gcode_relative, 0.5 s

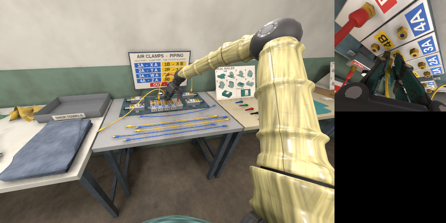R 927 -290 78, 41 28 -87, -52 85 3, 13. Base. Head -18 34. Camera 134 -29 510, 78 -26 -57, -32 -95 0

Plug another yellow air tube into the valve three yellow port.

G91 G1 X4.3 Y-5.4 Z-0.1 A0.3 B0.1 C17.1 S26.8
